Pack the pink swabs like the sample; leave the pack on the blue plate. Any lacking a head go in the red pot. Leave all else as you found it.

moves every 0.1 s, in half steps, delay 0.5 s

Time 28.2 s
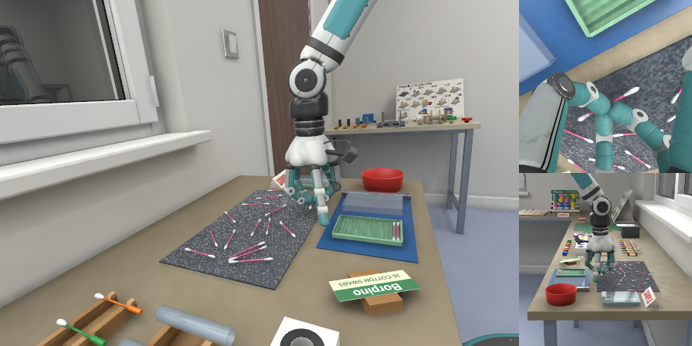C515 R529555382498600503406497533001t500494633i611464631m507507634r494506634l390464631e595415365

R553514444506508504500i500501500
R535518465502506502500
R515514483i501500499
R504504496500500500500
hold
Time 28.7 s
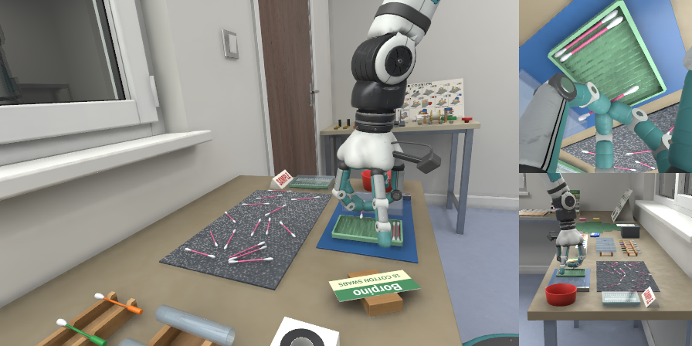C515 R549555360491599513410486541000t500494633i610464632m507506634r494506634l390464632e608406353

hold
R504506502
R506514504500498500500
hold
hold
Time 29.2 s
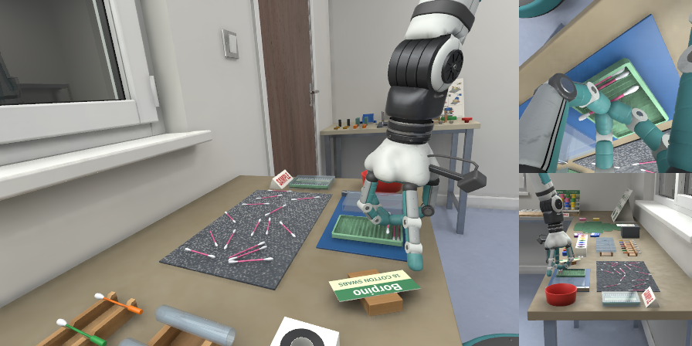C515 R553557356490598515411485543000t500494633i609465633m507506634r494506634l391464632e608406350

R502498500
hold
Rt500502499i502499499r503498499
Rt500501500i501500499m499499500r501499500
Rt500499500i499500500m500501500r500501500
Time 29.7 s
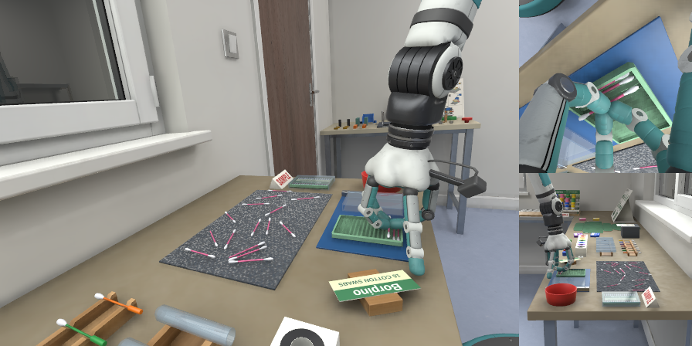C515 R554559356490598514411485542000t500494633i609465633m507506634r494506634l391464632e606407350

Ri499500501
Rt500497499i500500501m501502499r499502499l499500499
Rt500494499i503499498m502504498r498504498l498499498
Rt500493499i503499497m502505498r498505498l497499498
Rm501504499
Rl499500499
